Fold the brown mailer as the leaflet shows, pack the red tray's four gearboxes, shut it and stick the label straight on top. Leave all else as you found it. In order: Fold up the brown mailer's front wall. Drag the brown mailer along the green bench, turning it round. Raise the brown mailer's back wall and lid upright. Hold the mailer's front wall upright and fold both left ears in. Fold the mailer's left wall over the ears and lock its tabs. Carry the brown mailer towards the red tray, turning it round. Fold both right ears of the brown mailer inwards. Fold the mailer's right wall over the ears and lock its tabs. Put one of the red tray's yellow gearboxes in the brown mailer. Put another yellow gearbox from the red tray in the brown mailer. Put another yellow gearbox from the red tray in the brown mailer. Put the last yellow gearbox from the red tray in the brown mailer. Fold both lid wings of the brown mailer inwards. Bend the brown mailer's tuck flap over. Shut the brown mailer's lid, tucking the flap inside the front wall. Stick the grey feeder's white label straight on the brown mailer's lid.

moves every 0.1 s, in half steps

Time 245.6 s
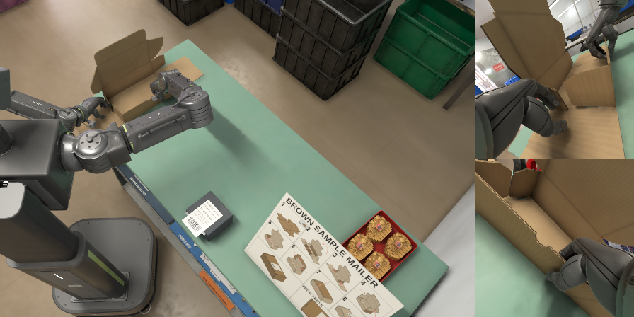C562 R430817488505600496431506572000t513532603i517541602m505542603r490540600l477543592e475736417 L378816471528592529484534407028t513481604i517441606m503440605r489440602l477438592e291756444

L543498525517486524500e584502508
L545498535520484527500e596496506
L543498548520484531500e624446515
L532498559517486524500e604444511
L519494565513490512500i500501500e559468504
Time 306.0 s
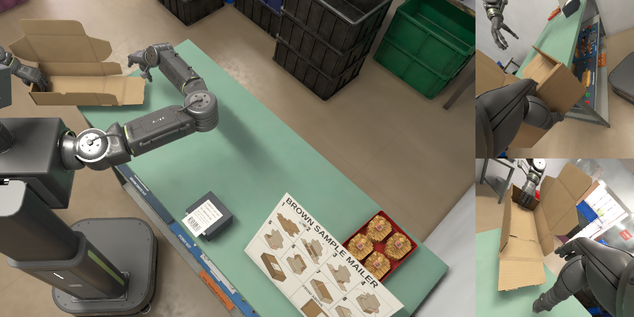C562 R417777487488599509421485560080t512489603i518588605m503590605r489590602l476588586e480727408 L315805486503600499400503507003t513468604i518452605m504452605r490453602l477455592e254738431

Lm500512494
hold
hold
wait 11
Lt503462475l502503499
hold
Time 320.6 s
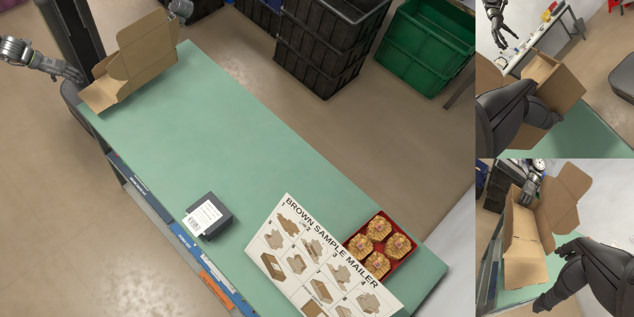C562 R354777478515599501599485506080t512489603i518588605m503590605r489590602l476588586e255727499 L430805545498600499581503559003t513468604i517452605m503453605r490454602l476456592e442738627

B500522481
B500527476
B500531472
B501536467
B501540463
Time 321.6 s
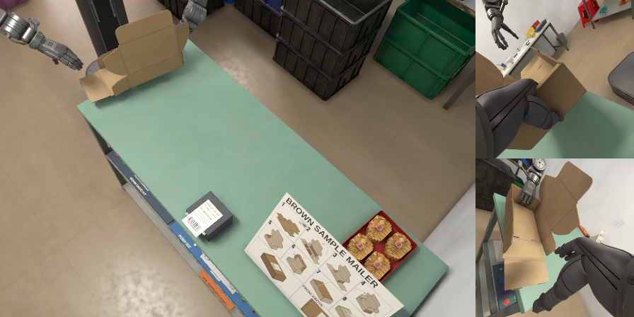C562 R351777497514599497597485480080t512489603i518588605m503590605r489590602l476588586e260727542 L442805542497600499593503536003t513468604i517452605m503453605r490454602l476456592e474738618

B503563442
B503566440
Li498526484r500502499 B503569437
B503571435
B503574433
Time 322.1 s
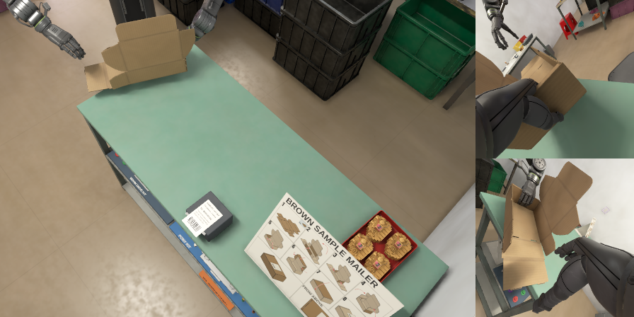C562 R351777513514599494590485459080t512489603i518588605m503590605r489590602l476588586e273727576 L450805537497600500599503515003t513468604i518452605m503453605r489454602l476456592e498738604

B504575432
B504576431
B504577430
B504578429
B504579428
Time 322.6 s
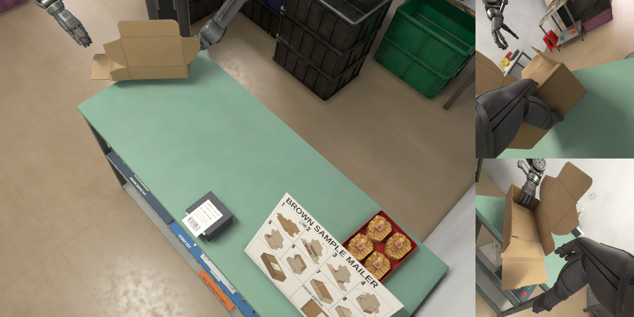C562 R357777531512599491577485438080t512489603i518588605m503590605r489590602l476588586e297727611 L459805529497600501599503490003t513468604i518452605m503453605r489454602l476456592e521738582

B504579428
B504578429
B505577430
B504576430
B504575431
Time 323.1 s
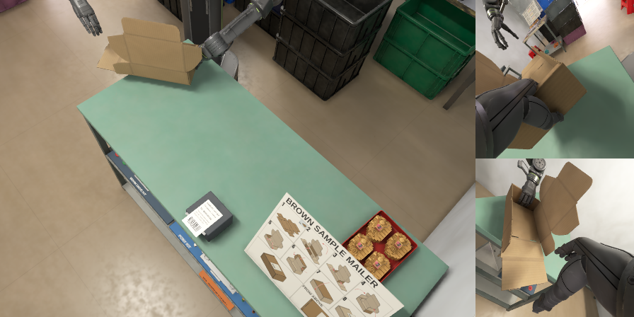C562 R365777545509599489561485422080t512489603i518588605m503590605r489590602l476588586e329727640 L464805520497600501595503467003t513468604i518452605m503453605r489454602l476456592e538738555

B503573433
B504571436
B503569438
B503566440
B502563442
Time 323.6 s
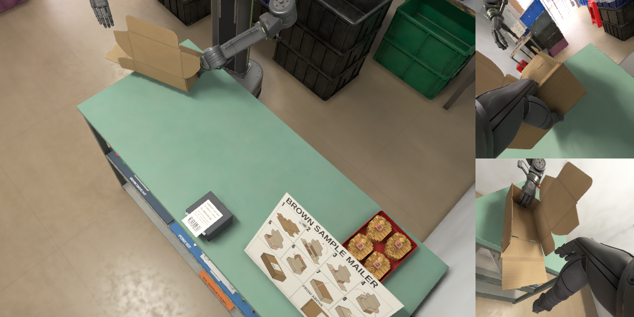C562 R378777558506599487539485409080t512489603i518588605m503590605r489590602l476588586e363727658 L468805509498600502583503444003t513468604i518452605m503453605r489454602l476456592e548738527

B502560445
B502557448
B502553452
B502549456
B501544460
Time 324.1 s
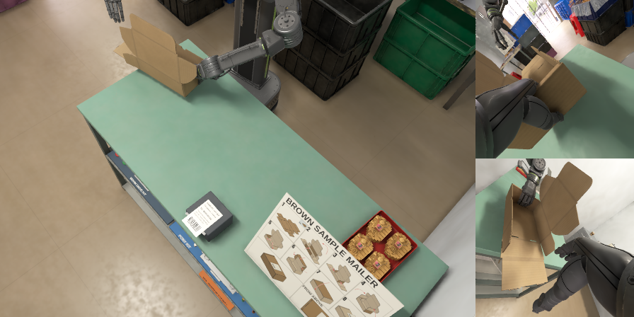C562 R389777565504599486523485404080t512489603i518588605m503590605r489590602l476588586e393727666 L468805502498600502573503431003t513468604i518452605m503453605r489454602l476456592e550738503

B501540463
B501536467
B501531472
B500526477
B500521481
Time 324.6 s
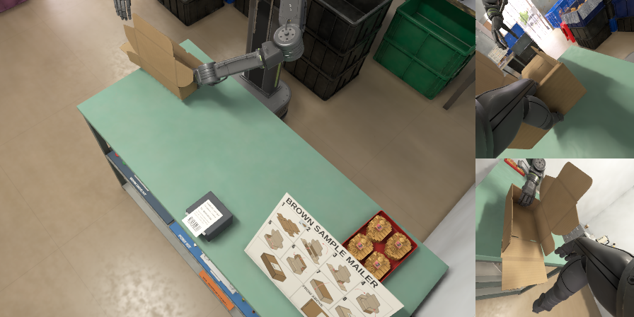C562 R397777568502599486511486402080t512489603i518588605m503590605r489590602l476588586e411727669 L468805495499600503563503423003t513468604i518452605m503453605r489454602l476456592e550738489

B500516485
B500510490
B500505495
B499504499
B499507500
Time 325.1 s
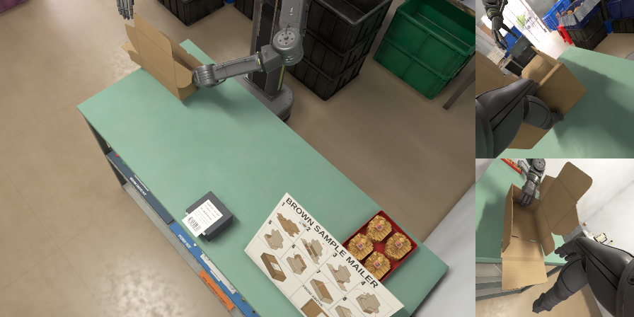C562 R399777569501599486508485401080t512489603i518588605m503590605r489590602l476588586e417727669 L468805494499600503561503421003t513468604i518452605m503453605r489454602l476456592e549738485

B498514500
B497522500
B495530500
B494536500
Li498526485m501510495l502503498 B493543499
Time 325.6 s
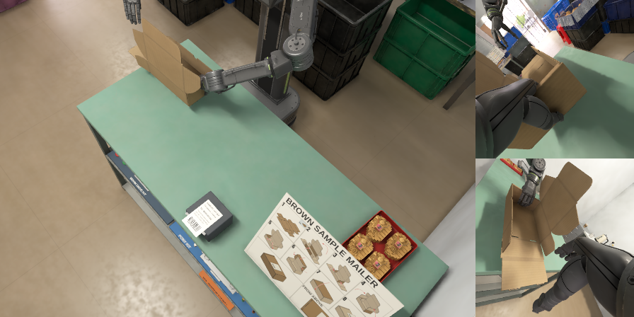C562 R409777562502599486508485401080t512489603i518588605m503590605r489590602l476588586e427727661 L478805487499600503561503421003t513468604i518452605m503453605r489454602l476456592e560738477

B492549499
B491554499
Lm500509496l502504499 B490559500
B490564500
B490567499
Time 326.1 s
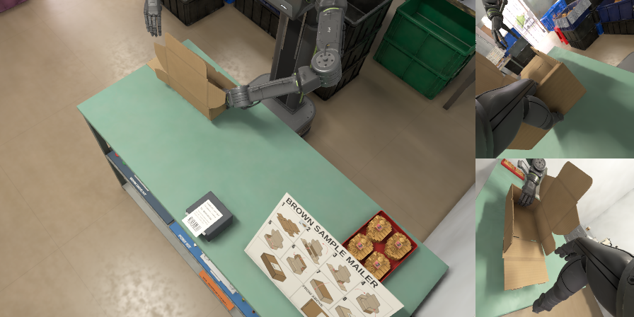C562 R432777545502599485507485401080t512489603i518588605m503590605r489590602l476588586e450727644 L500805470499600502561503421003t513468604i517452605m504453605r489454602l476457591e582738460

Ll502502499 B489570499
B488573499
B488574499
B488575499
B488575500
